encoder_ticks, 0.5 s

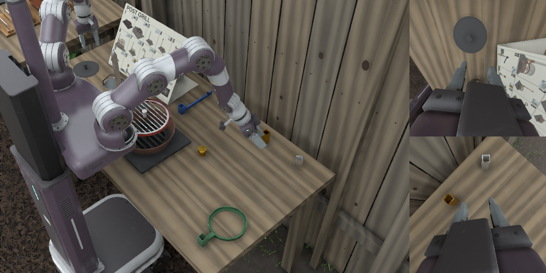R joints 16 55 11 95 56 -20 -38, 544 -392 102, 39 -41 -82, -62 -78 10, 50. L joints 45 57 -18 110 0 31 30, 363 491 160, -1 -1 -100, 96 -26 0, 50. Torso joints 706. Base. Camera -441 -1177 1427, 46 51 -73, 74 -67 0
2228,2678,2172,3126,2685,1816,1617,50,2560,2693,1844,3303,2050,2406,2384,50,706,0,0,2048

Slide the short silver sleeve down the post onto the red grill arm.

2309,2877,2118,2851,2651,1814,1647,50,2561,2693,1844,3303,2049,2406,2384,50,706,0,0,2048
